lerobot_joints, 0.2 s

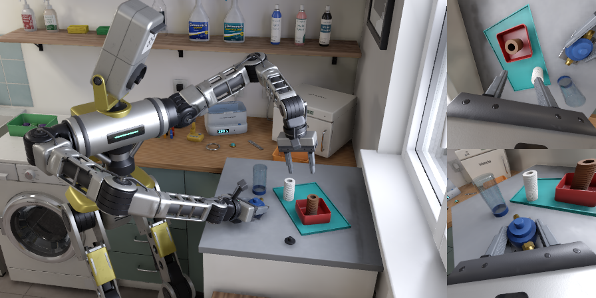R joints 82 -14 -116 68 4 18 -100, 342 310 22, -20 90 -39, 98 22 0, 58. L joints -19 113 18 106 99 -78 147, 406 436 143, 13 16 -98, -83 -53 -20, 57. Torso joints 348. Base. Camera 1247 -473 851, -72 52 -46, 59 81 0
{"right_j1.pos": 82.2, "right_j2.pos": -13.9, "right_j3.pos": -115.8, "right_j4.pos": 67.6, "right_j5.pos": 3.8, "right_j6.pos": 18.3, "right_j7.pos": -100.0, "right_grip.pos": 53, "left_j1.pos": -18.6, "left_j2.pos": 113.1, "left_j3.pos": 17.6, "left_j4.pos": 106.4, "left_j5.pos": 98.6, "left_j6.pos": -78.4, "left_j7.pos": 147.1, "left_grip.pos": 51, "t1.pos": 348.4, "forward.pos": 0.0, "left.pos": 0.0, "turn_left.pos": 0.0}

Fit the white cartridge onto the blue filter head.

{"right_j1.pos": 82.2, "right_j2.pos": -13.8, "right_j3.pos": -115.7, "right_j4.pos": 67.6, "right_j5.pos": 3.8, "right_j6.pos": 18.2, "right_j7.pos": -100.0, "right_grip.pos": 41, "left_j1.pos": -4.0, "left_j2.pos": 102.4, "left_j3.pos": 9.5, "left_j4.pos": 110.7, "left_j5.pos": 96.1, "left_j6.pos": -88.8, "left_j7.pos": 145.5, "left_grip.pos": 51, "t1.pos": 348.4, "forward.pos": 0.0, "left.pos": 0.0, "turn_left.pos": 0.0}
